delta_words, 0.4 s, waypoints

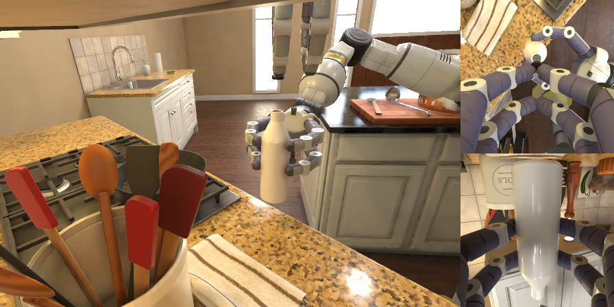R 87 252 525, -44 0 -90, 90 -1 -44, 50, tips 30 -37 233, 29 39 233, -29 38 233, -29 -36 233. L 123 61 532, 0 100 0, 12 0 99, 1, tips 30 11 234, 29 -15 234, -29 -11 233, -29 9 233. Camera 427, -2 42 91, 100 4 0

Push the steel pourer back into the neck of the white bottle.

R up 1 near 1 close 15t500538485i500446475m500446476r500552476 L right 1 down 35 close 1t500485493i502529485m500526487r500474487
